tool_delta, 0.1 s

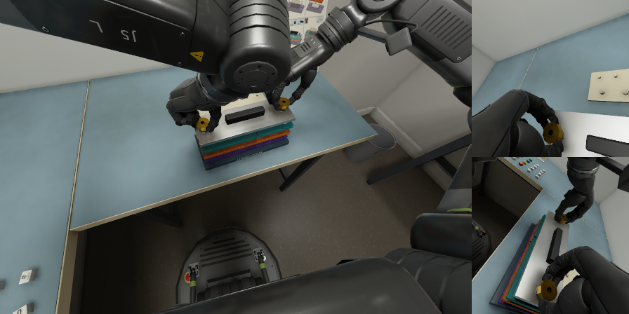R 133 275 314, 1 100 0, -97 1 -23, 23, tips 13 27 124, 24 65 125, 6 65 125, -10 40 63, -21 39 57. L -62 277 237, 0 100 -1, 87 0 -50, 23, tips 15 -28 124, 24 -66 125, 6 -66 125, -10 -40 63, -21 -40 57. Base. Camera 399, 4 87 48, 100 -4 0

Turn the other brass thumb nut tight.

R500501499500500561485t505521494i498489497m500492497r500500498l501501497 L501499500500501557485t502480494i499510497m500508497r500500497l500500498 B500500500
